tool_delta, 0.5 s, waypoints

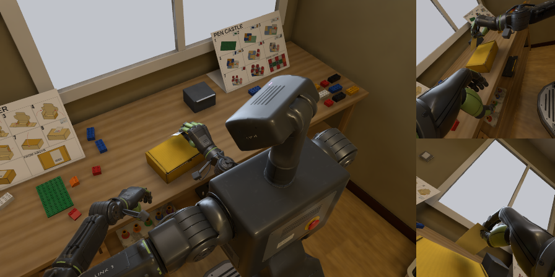R -96 918 882, -59 41 70, -26 -91 32, 0, tips 17 45 122, 21 54 125, 7 54 125, -11 47 119, -27 52 109. L -212 977 583, 17 98 10, -21 14 -97, 46, tips 15 -16 124, 21 -77 125, 4 -77 125, -13 -78 122, -28 -80 109. Base. Camera 1082, 0 73 68, 100 0 0

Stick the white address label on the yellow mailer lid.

R503485517500499490500t501526486i498476487m498485491r500500500l500500500 L484411502493497524488t500493500i500505500m500505500r500505500l500505500 B500500500
